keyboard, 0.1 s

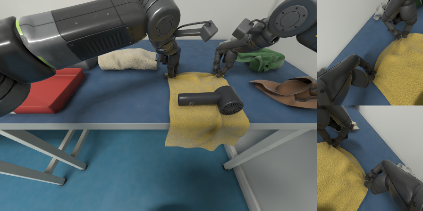R 225 235 375, 0 100 1, -31 -1 95, 0, tips 19 35 124, 25 51 126, 6 48 124, -10 43 56, -22 42 51. L 47 237 365, 1 100 1, -33 1 -94, 0, tips 17 -41 123, 26 -51 126, 8 -51 122, -10 -43 56, -22 -42 51. Base. Head 0 20. Camera 1033, 0 75 66, 100 0 0

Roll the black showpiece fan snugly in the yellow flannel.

R> r2 w2 L> r2 w2 q1
